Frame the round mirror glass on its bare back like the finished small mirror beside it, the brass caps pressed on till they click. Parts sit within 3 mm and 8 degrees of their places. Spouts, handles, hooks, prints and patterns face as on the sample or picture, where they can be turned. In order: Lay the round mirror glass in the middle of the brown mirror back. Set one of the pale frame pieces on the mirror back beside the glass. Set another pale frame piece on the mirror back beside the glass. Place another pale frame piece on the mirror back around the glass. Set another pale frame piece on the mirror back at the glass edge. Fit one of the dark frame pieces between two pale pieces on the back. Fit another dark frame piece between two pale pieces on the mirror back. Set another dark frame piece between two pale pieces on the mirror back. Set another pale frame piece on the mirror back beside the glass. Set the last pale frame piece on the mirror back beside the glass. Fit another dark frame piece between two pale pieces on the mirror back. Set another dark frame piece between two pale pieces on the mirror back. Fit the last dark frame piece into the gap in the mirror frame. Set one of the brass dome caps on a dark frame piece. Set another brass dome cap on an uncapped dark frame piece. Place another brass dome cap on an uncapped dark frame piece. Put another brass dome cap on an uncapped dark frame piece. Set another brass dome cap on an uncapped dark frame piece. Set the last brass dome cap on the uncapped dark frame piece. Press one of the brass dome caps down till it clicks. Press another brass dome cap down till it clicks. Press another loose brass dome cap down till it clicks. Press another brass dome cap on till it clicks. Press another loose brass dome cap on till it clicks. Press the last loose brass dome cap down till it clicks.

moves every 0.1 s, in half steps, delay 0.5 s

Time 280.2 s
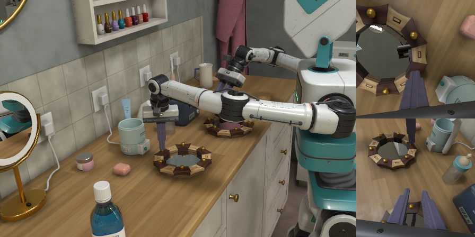C523 R527651616446576465446499584029e610619695 L475671570498599511400498494000e534610516

L544478523494516501500
L561492531491522499500
L571500538488526500500e504482505
L569500537490526501500
L552506526493520500500
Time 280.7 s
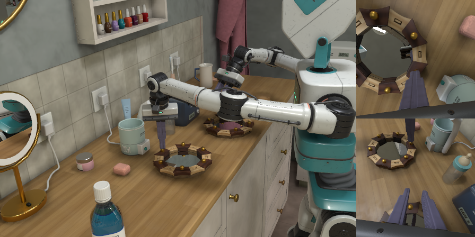C523 R526651616446577465446500584029e610619695 L477668571499600509400499497000e534608516

L529516514496510500500
L510524506498504499500
L503526502
L500534500
L498538499
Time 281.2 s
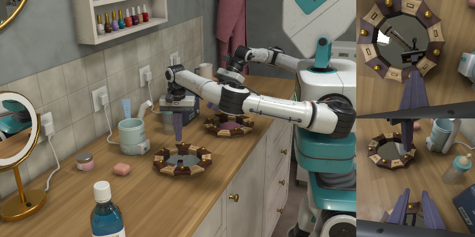C523 R526651616446577465446500584029e610619695 L493667579499600501402499518000e535604516

L498540499
L499536497
L499516497
L503494495
L517480487
